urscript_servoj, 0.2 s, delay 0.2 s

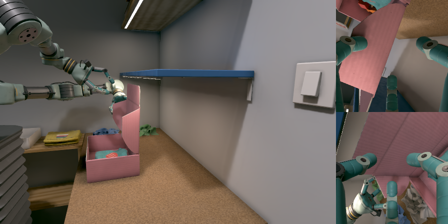R joints 128 -9 -102 94 -140 93 75, 539 167 330, 84 9 -53, -53 -6 -85, 49, tips 0 -33 147, 28 16 147, -28 16 146. L joints 85 51 -74 47 -76 105 32, 613 338 188, 17 -83 -53, 46 54 -70, 77, tips 0 46 147, 40 -23 146, -41 -23 146. Torso joints 265. Base. Camera 584 -784 385, 23 96 -17, 97 -23 1
servoj([2.2322, -0.1610, -1.7790, 1.6350, -2.4437, 1.6317, 1.3135]) # right
rq_move(167) # right
set_thumb([0.000, -0.033, 0.147]) # right
set_index([0.028, 0.016, 0.147]) # right
set_middle([-0.028, 0.016, 0.146]) # right
servoj([1.4749, 0.8849, -1.2980, 0.8252, -1.3266, 1.8319, 0.5542]) # left
rq_move(116) # left
set_thumb([0.000, 0.046, 0.147]) # left
set_index([0.040, -0.023, 0.146]) # left
set_middle([-0.041, -0.023, 0.146]) # left
set_torso([0.265])
set_base([0.000, 0.000, 0.0000])

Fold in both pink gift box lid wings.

rq_move(168) # right
set_index([0.027, 0.016, 0.147]) # right
set_middle([-0.028, 0.017, 0.146]) # right
servoj([1.4644, 0.8874, -1.2830, 0.8761, -1.3165, 1.7860, 0.6084]) # left
rq_move(120) # left
set_thumb([0.000, 0.045, 0.147]) # left
set_index([0.040, -0.022, 0.146]) # left
set_middle([-0.039, -0.022, 0.146]) # left
set_base([0.000, 0.000, -0.0001])
